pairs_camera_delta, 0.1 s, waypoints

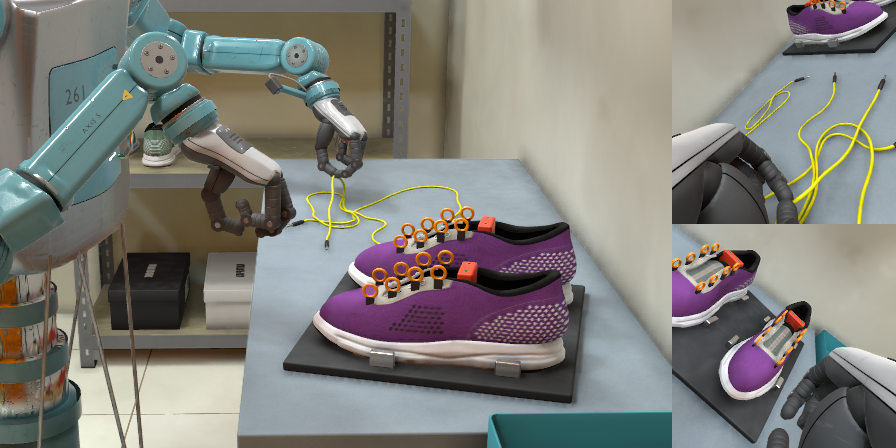R -99 18 1283, -1 95 31, 97 8 -23, 4, tips 18 33 106, 18 61 108, 6 43 74. L 3 -75 1894, -12 98 13, -84 -17 51, 0, tips 17 -38 107, 20 -50 108, 7 -45 63. Base. Camera 555, 1 -95 -31

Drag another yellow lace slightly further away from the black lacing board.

R: position x=-1 y=+0 z=+0 rotation rx=-0.1 ry=+0.0 rz=-0.1 grip=-1 thumb thumb_x=+0 thumb_y=+0 thumb_z=+0 index index_x=-1 index_y=+1 index_z=+0 middle middle_x=+0 middle_y=+0 middle_z=+0 | L: position x=+0 y=+15 z=+16 rotation rx=+0.5 ry=-1.3 rz=-0.4 thumb thumb_x=+2 thumb_y=-11 thumb_z=-6 index index_x=+2 index_y=+10 index_z=-7 middle middle_x=+0 middle_y=+0 middle_z=+0 | base forward=+0 left=+0 turn_left=+0.0
